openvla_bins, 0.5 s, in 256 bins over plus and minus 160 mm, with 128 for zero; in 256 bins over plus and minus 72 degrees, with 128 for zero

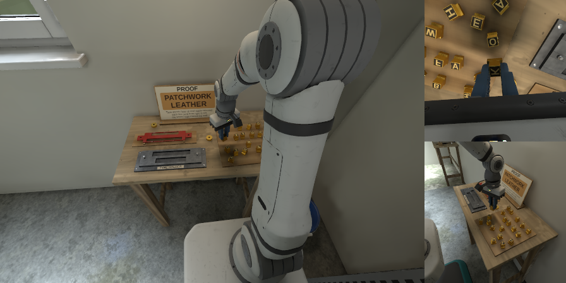R 49 -27 726, 1 64 77, -86 40 -32, 15. Camera 1419, 0 -65 -76

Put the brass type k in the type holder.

40 139 119 128 178 188 0
